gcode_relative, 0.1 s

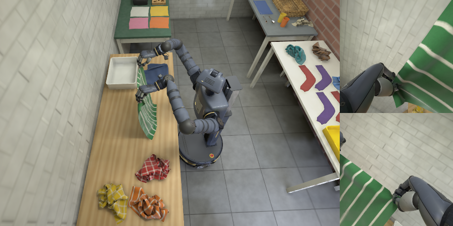R 513 -225 503, 55 13 -83, 83 6 56, 0, tips 16 47 122, 18 56 126, 4 52 125, -13 48 121, -28 49 109. L 553 56 485, 56 35 -75, -82 11 -56, 0, tips 13 -45 124, 24 -51 126, 3 -52 126, -13 -47 122, -28 -49 109. Base. Camera 481 768 1423, -9 -52 -85, -98 18 -1

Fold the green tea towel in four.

T1 G91 G1 X12.1 Y-1.9 Z-6.1 A0.0 B-0.6 C0.0 S0.0
T2 G91 G1 X12.0 Y-1.5 Z-5.9 A-0.2 B-0.7 C0.0 S0.0
